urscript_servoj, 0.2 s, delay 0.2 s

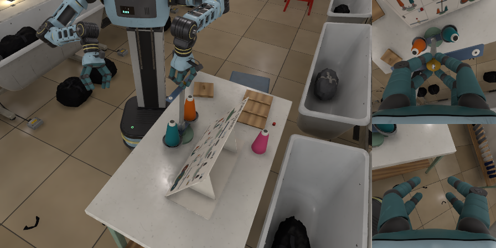R joints 49 38 -50 119 37 -85 100, 543 -108 251, 63 17 -76, 63 -69 36, 50, tips 18 -33 131, 19 33 131, -19 33 131, -19 -33 131. L joints 108 35 -104 66 105 -93 165, 581 240 314, 0 0 -100, 71 -71 0, 3, tips 19 9 130, 19 -11 130, -19 -10 130, -19 9 130. Torso joints 677. Base. Camera 1357 250 942, -67 1 -74, -2 100 3
servoj([0.8511, 0.6715, -0.8705, 2.0736, 0.6417, -1.4778, 1.7395]) # right
rq_move(142) # right
set_thumb([0.018, -0.033, 0.131]) # right
set_index([0.019, 0.033, 0.131]) # right
set_middle([-0.019, 0.033, 0.131]) # right
set_ring([-0.019, -0.033, 0.131]) # right
servoj([1.8849, 0.6032, -1.8114, 1.1545, 1.8307, -1.6202, 2.8813]) # left
rq_move(247) # left
set_thumb([0.019, 0.009, 0.130]) # left
set_index([0.019, -0.011, 0.130]) # left
set_middle([-0.019, -0.010, 0.130]) # left
set_ring([-0.019, 0.009, 0.130]) # left
set_torso([0.677])
set_base([0.000, 0.000, 0.0000])

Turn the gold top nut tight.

servoj([0.8511, 0.6718, -0.8705, 2.0747, 0.6413, -1.4782, 1.7399]) # right
rq_move(141) # right
set_middle([-0.019, 0.034, 0.131]) # right
set_ring([-0.019, -0.034, 0.131]) # right
servoj([1.8682, 0.6096, -1.7784, 1.1624, 1.8023, -1.6315, 2.0200]) # left
rq_move(255) # left
set_thumb([0.019, 0.006, 0.129]) # left
set_index([0.019, -0.007, 0.129]) # left
set_middle([-0.019, -0.007, 0.129]) # left
set_ring([-0.019, 0.004, 0.128]) # left
set_base([0.000, 0.000, 0.0004])
